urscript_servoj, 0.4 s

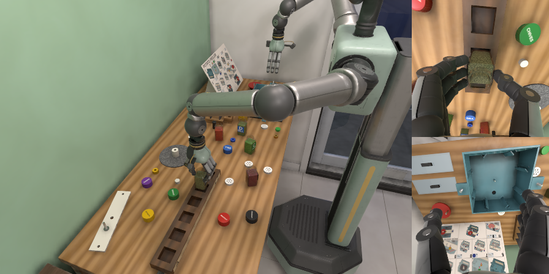R joints -18 128 23 131 -65 26 61, 400 -334 269, 1 0 -100, 0 100 0, 126, tips 0 -75 145, 23 74 147, 0 74 147, -23 74 147. L joints 109 56 -127 85 -70 12 -62, 543 448 109, -1 0 -100, 100 0 -1, 40, tips 0 29 145, 23 -27 146, 0 -29 147, -23 -28 146. Torso joints 785. Base. Camera 212 1126 859, 32 -73 -60, -93 -36 -5
servoj([-0.3202, 2.2424, 0.4096, 2.2834, -1.1268, 0.4582, 1.0692]) # right
rq_move(0) # right
set_thumb([0.000, -0.075, 0.145]) # right
set_index([0.023, 0.074, 0.147]) # right
set_middle([0.000, 0.074, 0.147]) # right
set_ring([-0.023, 0.074, 0.147]) # right
servoj([1.8948, 0.9840, -2.2164, 1.4897, -1.2172, 0.2091, -1.0865]) # left
rq_move(173) # left
set_thumb([0.000, 0.029, 0.145]) # left
set_index([0.023, -0.027, 0.146]) # left
set_middle([0.000, -0.029, 0.147]) # left
set_ring([-0.023, -0.028, 0.146]) # left
set_torso([0.785])
set_base([0.000, 0.000, 0.0000])

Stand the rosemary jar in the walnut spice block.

servoj([-0.3207, 2.2418, 0.4090, 2.2837, -1.1264, 0.4571, 1.0691]) # right
servoj([1.8724, 0.9813, -2.2171, 1.4838, -1.1968, 0.2012, -1.0854]) # left
rq_move(203) # left
set_thumb([0.000, 0.020, 0.142]) # left
set_index([0.023, -0.024, 0.145]) # left
set_middle([0.000, -0.022, 0.145]) # left
set_ring([-0.023, -0.023, 0.145]) # left
set_base([0.000, 0.000, -0.0004])
